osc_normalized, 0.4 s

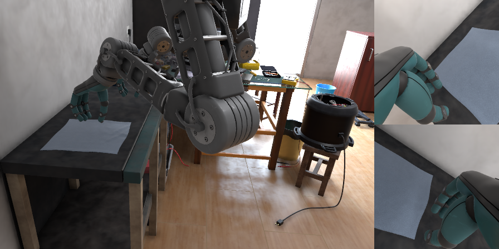R 295 -123 751, 0 -1 -100, 99 12 0, 30, tips 15 24 124, 21 70 125, 4 70 125, -12 71 122. L 297 119 755, 0 -1 -100, -99 11 0, 31, tips 15 -24 124, 21 -70 126, 4 -70 125, -12 -71 122. Base. Camera -138 792 1097, 21 -88 -42, -97 -25 6

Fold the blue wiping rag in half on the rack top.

[0.000, 0.000, 0.000, 0.000, 0.000, 0.000, 0.36, 0.000, 0.000, 0.000, 0.000, 0.000, 0.000, 0.000, 0.000, 0.000, 0.000, 0.000, 0.000, 0.000, 0.000, 0.000, 0.000, 0.000, 0.000, 0.35, 0.000, 0.000, 0.000, 0.000, 0.000, 0.000, 0.000, 0.000, 0.000, 0.000, 0.000, 0.000, 0.070, -0.339, 0.242]
